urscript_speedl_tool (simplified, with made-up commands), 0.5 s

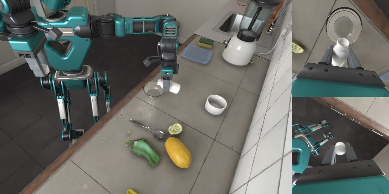R -308 373 458, 0 100 0, 2 0 -100, 33. L 131 559 609, 9 100 -2, 16 1 99, 44. Camera 638, 5 73 69, 100 -6 0

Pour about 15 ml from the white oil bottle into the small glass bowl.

right: speedl(in_tool([0.000, 0.000, 0.000, 0.00, 0.00, 0.00]), a=5)
right: rq_move(174)
left: speedl(in_tool([0.006, 0.001, 0.002, 0.00, -0.48, 0.00]), a=5)
left: rq_move(141)
